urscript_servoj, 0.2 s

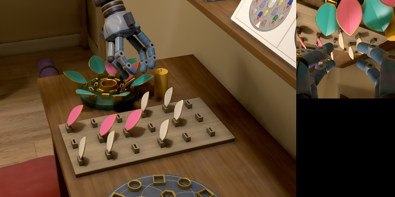R joints 52 41 72 -37 84 22, 578 -577 122, -61 -18 -77, 39 -91 -9, 42, tips 19 -29 147, 18 29 146, -18 29 147, -18 -29 146. Torso joints 198. Base. Camera -420 -248 678, 80 -29 -52, -34 -94 0
servoj([0.9122, 0.7228, 1.2599, -0.6385, 1.4705, 0.3873])
rq_move(171)
set_thumb([0.019, -0.029, 0.147])
set_index([0.018, 0.029, 0.146])
set_middle([-0.018, 0.029, 0.147])
set_ring([-0.018, -0.029, 0.146])
set_torso([0.198])
set_base([0.000, 0.000, 0.0000])

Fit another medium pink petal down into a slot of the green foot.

servoj([0.9780, 0.8233, 1.1525, -0.6943, 1.6737, 0.4089])
rq_move(169)
set_index([0.018, 0.029, 0.147])
set_ring([-0.018, -0.029, 0.147])
set_base([0.000, 0.000, 0.0001])
